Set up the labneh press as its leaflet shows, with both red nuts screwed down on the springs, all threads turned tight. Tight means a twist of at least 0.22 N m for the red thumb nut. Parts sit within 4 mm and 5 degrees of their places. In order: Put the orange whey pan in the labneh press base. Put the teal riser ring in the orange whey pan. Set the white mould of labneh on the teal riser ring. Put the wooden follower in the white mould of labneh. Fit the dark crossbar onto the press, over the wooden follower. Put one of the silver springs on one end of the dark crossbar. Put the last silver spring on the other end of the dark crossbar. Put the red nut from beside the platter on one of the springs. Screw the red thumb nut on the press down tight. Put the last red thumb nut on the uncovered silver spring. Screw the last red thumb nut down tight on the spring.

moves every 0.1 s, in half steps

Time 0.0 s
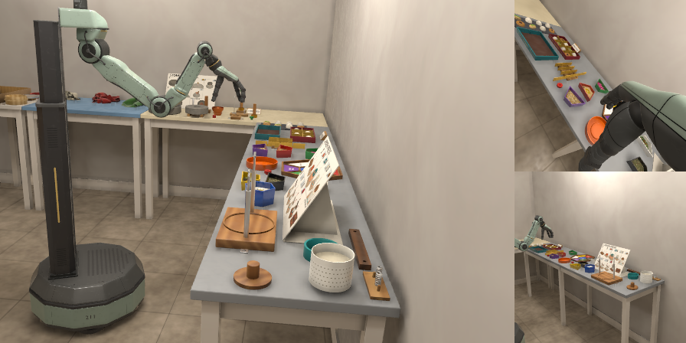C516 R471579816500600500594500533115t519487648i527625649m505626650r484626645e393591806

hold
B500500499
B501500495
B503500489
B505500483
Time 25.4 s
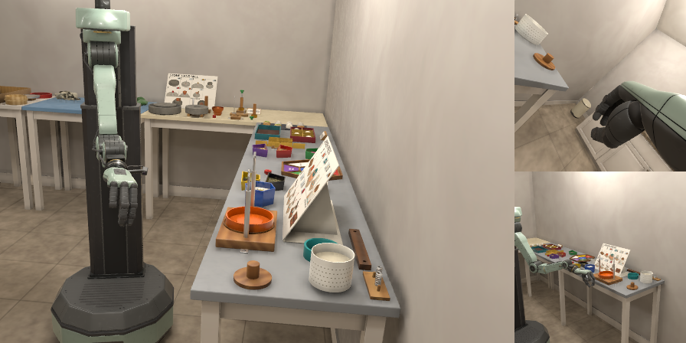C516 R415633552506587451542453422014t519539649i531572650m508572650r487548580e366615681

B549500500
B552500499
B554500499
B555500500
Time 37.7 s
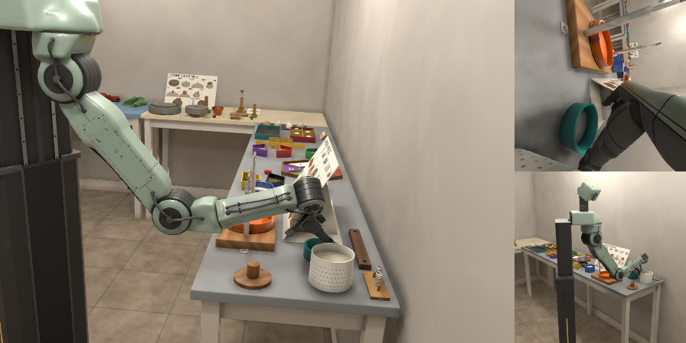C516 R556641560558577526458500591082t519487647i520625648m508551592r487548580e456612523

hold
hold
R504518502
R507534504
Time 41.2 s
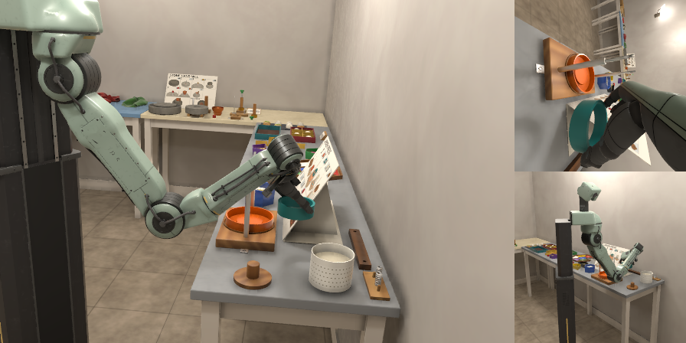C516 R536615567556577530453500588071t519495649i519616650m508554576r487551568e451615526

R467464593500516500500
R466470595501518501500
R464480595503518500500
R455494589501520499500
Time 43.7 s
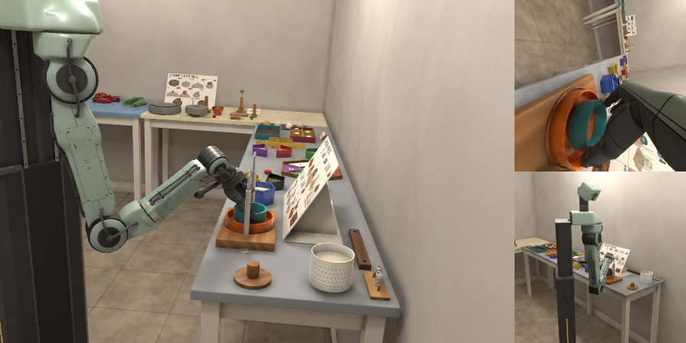C516 R504637600563577509486500599071t519495649i519616650m508554576r487551568e408632533

R497512500
R500510500
R500510500
R500510500
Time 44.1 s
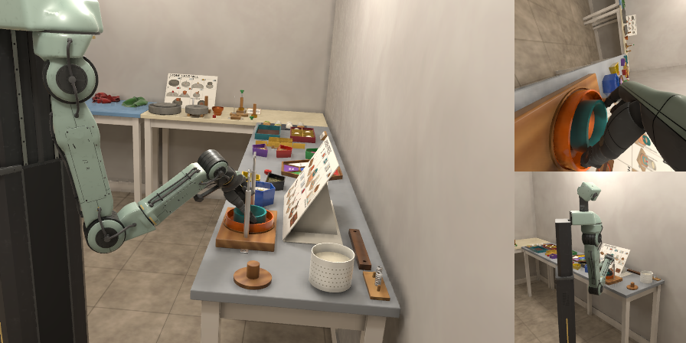C516 R504639600563577509486500599071t519495649i519616650m508554576r487551568e407632533

R500506500
hold
hold
R499498499
R497496500
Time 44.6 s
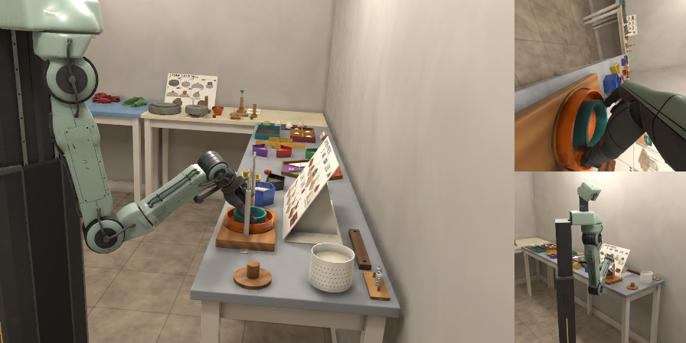C516 R504640599563577509486500599071t519495649i519616650m508554576r487551568e407632533

R497496500
R497498500
hold
R499502499
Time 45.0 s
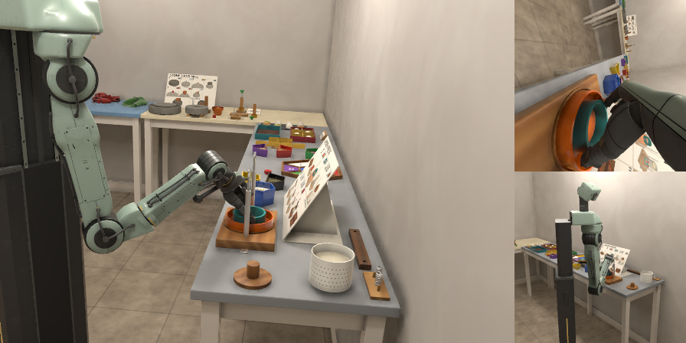C516 R503640600563577509486500599071t519495649i519616650m508554576r487551568e406632533

hold
R500500500
hold
hold
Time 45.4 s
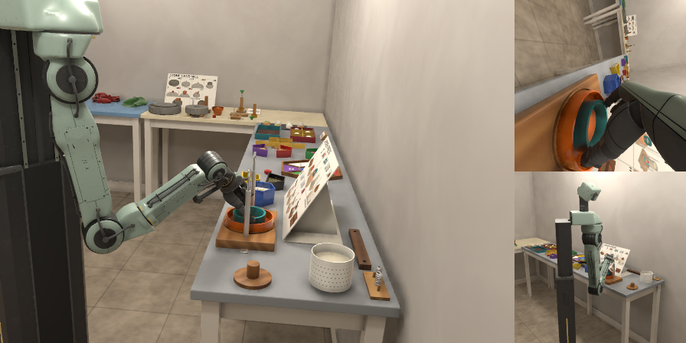C516 R503640599563577509486500599071t519495649i519616650m508554576r487551568e406632533

Rt500507501i500493501
Rt499500500i500499500
Rt500499500i500501500
hold
R500498500t500499500i500501500
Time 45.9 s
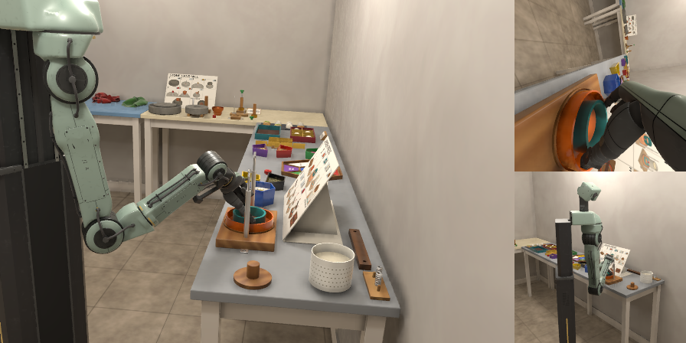C516 R503640599563577509486500599074t519493648i519618650m508554576r487551568e406632533

Ri500501500
Rt500496500i500505500m500500501r500500501
Rm500499506r500498505
Ri500503500m500498509r500499506
Rm500498509r500499506
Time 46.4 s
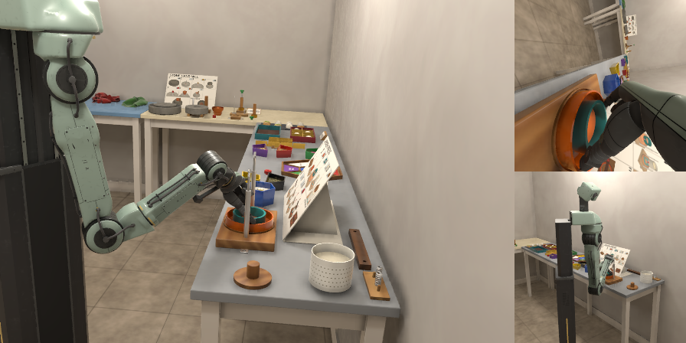C516 R503640600563577509486500599077t519491649i519621649m508553581r487550572e406632533

R493490501500498500500m500500507r500499506
R483476505500496500500m500501505r500499505
R467472512501492501500r500499504
R454478516500488503500
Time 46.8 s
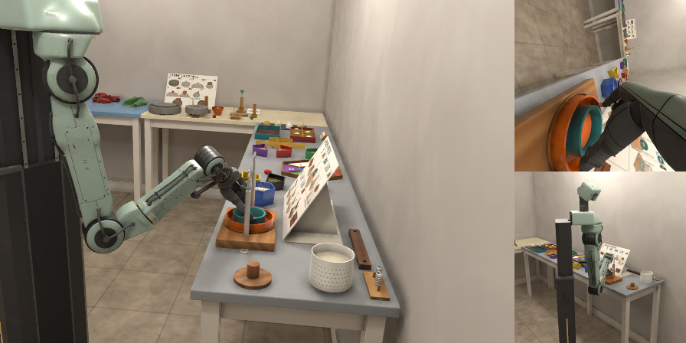C516 R499636601562577511483499599079t519490648i519622649m508553589r487549578e406632533

R446482507499488501500
R441482490500488503500r500500501
R452482458500492503500
R474482423500498503500
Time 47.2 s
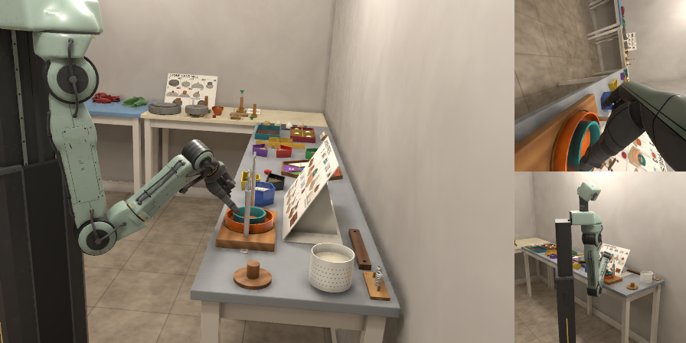C516 R487632598560578516475500597079t519490648i519622649m508553589r487549580e401633530

R493484402498504504500
R503486395498508504500
R510486397500510503500
R514486398499510501500
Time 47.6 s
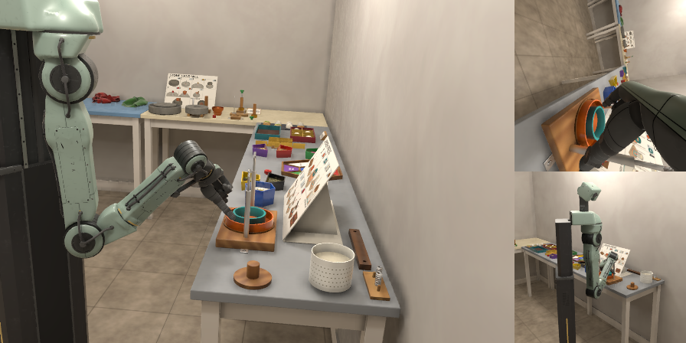C516 R487628576559579514479498598079t519489648i519622649m508553589r487549580e397633527

R520486399497510503500
R528486399497512503500
R539486402497510503500
R550486408497508503500
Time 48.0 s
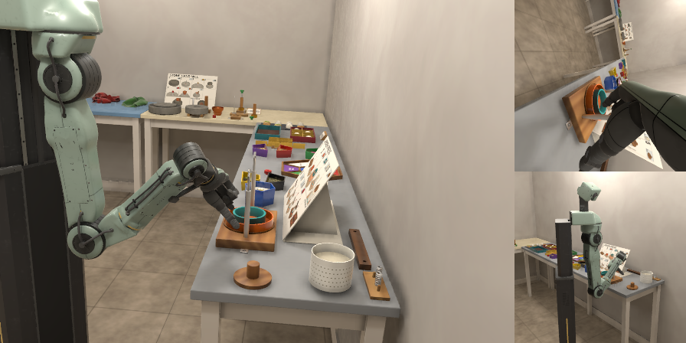C516 R492625554559580510485499599079t519489648i519622649m508553589r487549580e403633525

R563486415497508503500
R573488423
R581488431499504501500
R588486444
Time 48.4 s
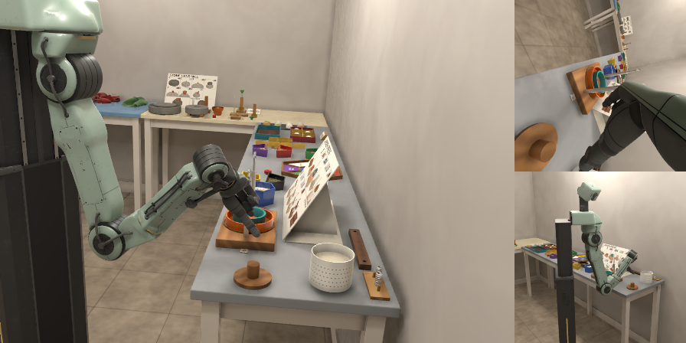C516 R508622537558581508489499599079t519489648i519622649m508553589r487549580e420629519

R595488454499502501500
R597490463499500501500
R600492469
R601494470497500500500
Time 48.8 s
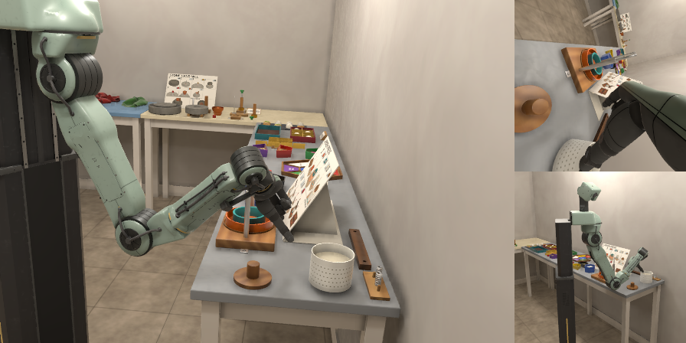C516 R529620528557582508488499599079t519489648i519622649m508553589r487549580e438622513

R600500471497498500500
R598508473500498500500
R585520480500500500500
R563530485
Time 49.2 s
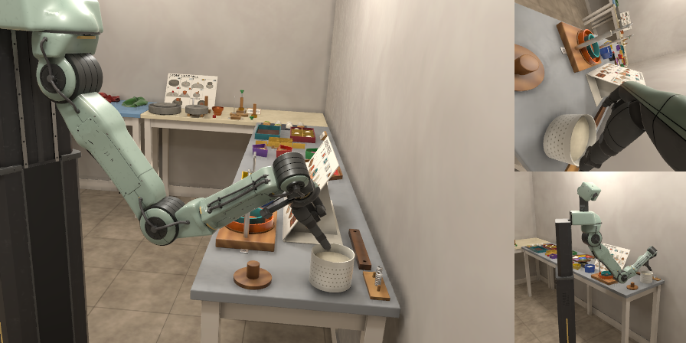C516 R550622523555583508487499599079t519489648i519622649m508553589r487549580e454611509

R537526492
R517514498
hold
hold
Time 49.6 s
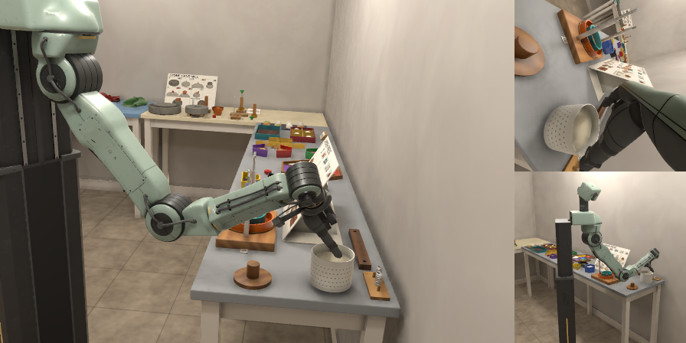C516 R556626522556583508487500599079t519489648i519622649m508553589r487549580e456609509

hold
hold
Ri501501500m500500502
Ri504501500m499501516
Rt500499500i508502500m498515540
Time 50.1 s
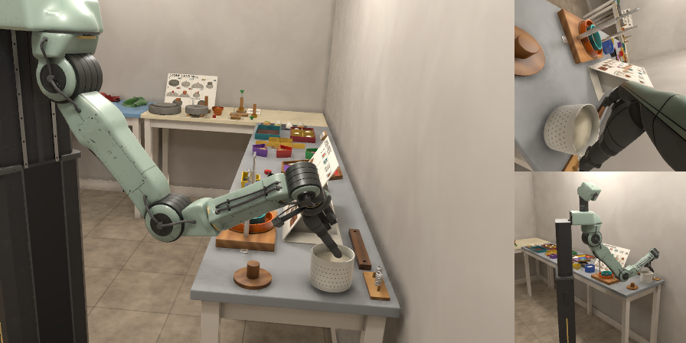C516 R556626522556582508487500599079t519489648i521623649m508552594r487549580e456610509

Rt500498500i508502500m499551555
Rt500498500i507502500m501562542
Rm502554519
Rm502529502
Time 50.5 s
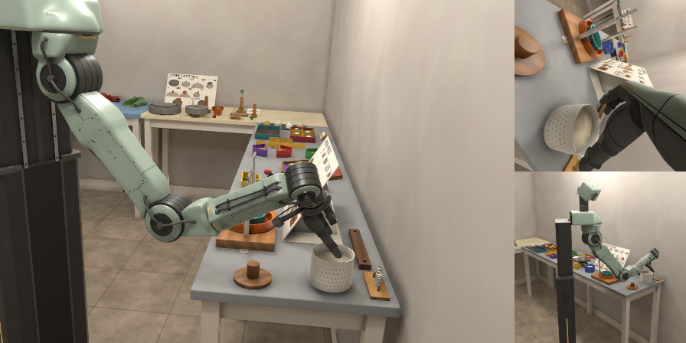C516 R556626522556582508487500599113t519487648i530625649m508613650r487549580e456610509

Rm501513499
hold
R503510500m500502500
R507526502500498500500
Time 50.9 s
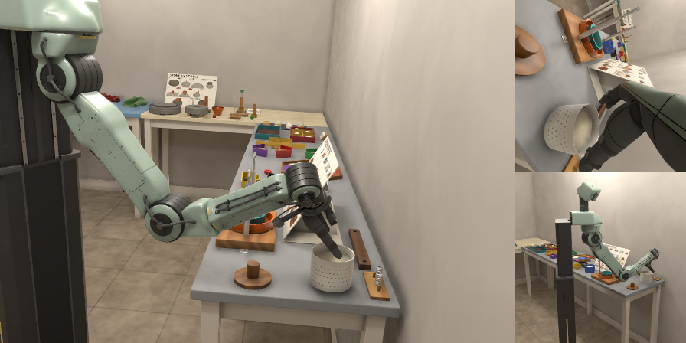C516 R556627522556583508487500599115t519487648i530625649m508625650r487549580e456610509

R510536502
R511538500
R510536502
R507530502499500499500
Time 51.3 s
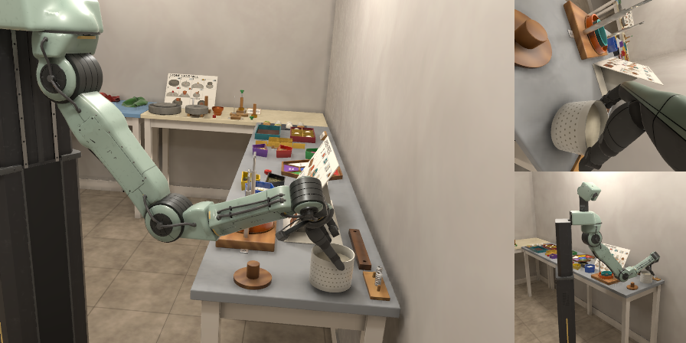C516 R558635522556583508486500599115t519487648i530625649m508626650r487549580e455610509

R506518500
R503506500
hold
Rt501500500
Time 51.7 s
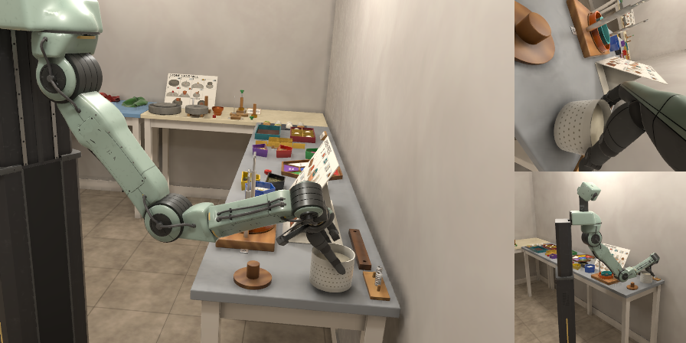C516 R559637522556582508486500599115t519487647i531626649m508626650r487549580e455610510

hold
Rt501505502
Rm500496500
Rt500504501m500495500
Rt501500500m500495500
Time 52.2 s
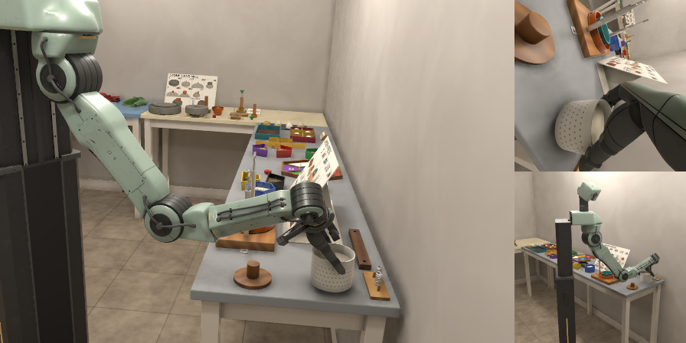C516 R559637522556582508486500599115t519489648i531627649m508622650r487549580e455610510

Rm500495500
Rt500508502i500496501m500497500
Rt500521504i500491503m500493501r500500497
Rt500532505i500487504m500488501r500500496
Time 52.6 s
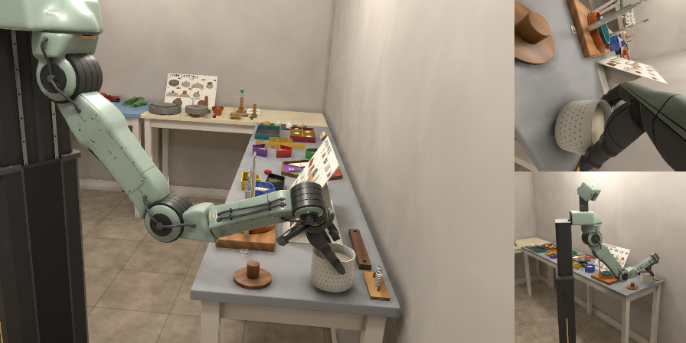C516 R559637522556582508486500599112t519492649i531625649m508621650r487549579e455610510

Rt501531504i499486504m500485501
R500502500t501530502i499483504m500483500r500500497
Rt502529502r500500497
Rr500500497
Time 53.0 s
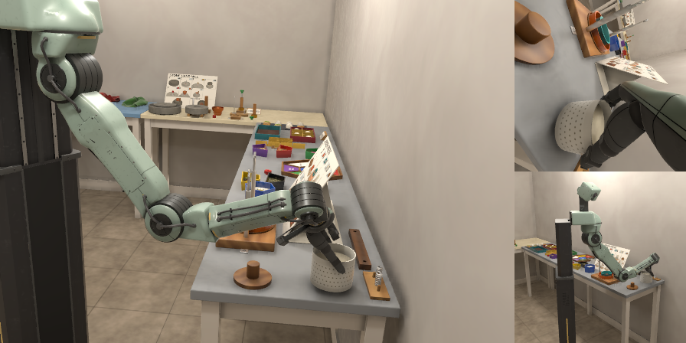C516 R559637523556582508486500599109t519493649i531624650m508618650r487549575e455610510

Rt501531503i499485504m500487500r500500497
Ri499487503r500501497
R496486507
R490462521r500501497
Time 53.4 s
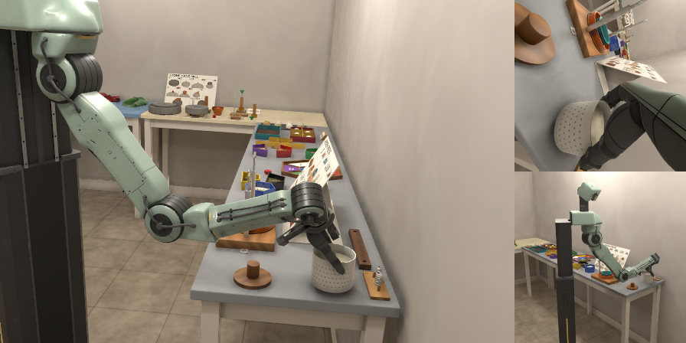C516 R558637523556583508486500599109t520491648i531623650m508617650r487550571e455610510

R482440539
R467430559500502500500
R459436573t499533503m500489500r500501498
R457446580501502499500
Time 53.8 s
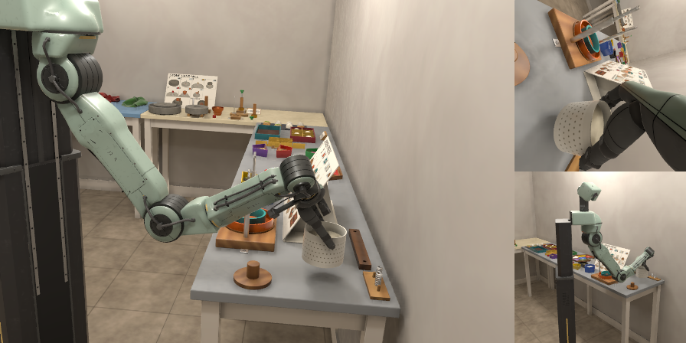C516 R552624535556583507487500599109t520491648i531623650m508617651r487550568e453613515

R455452581501502499500
R454456582500502500500
R454456582500502500500
R453458584
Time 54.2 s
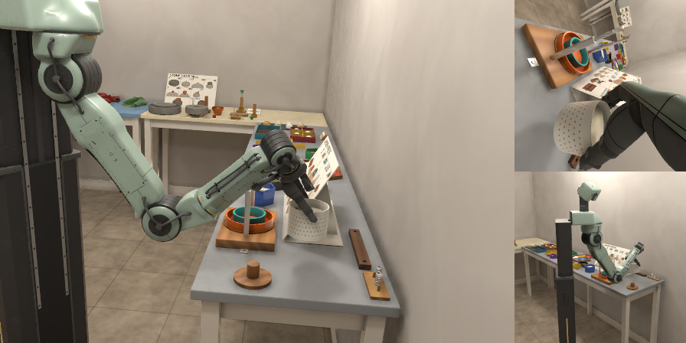C516 R542614553556582505490501599109t520492648i531623650m508617651r487551567e449616523

R451460582
R450462584
R448464582501494501500
R446464579501492501500
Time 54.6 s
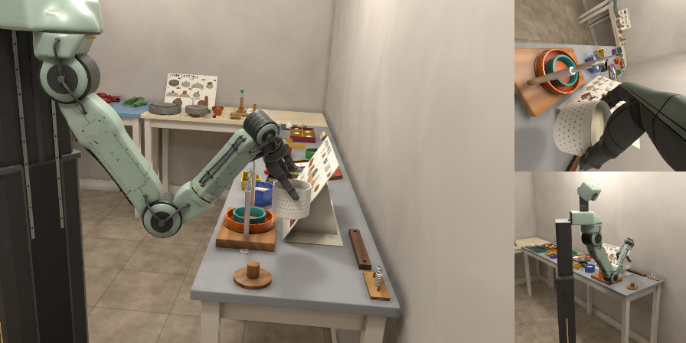C516 R531606572556583506488500599109t520492648i531623650m508617651r487551567e447617532

R444466578501490499500
R441470578501488499500
R436476575501486501500
R432488573501486501500
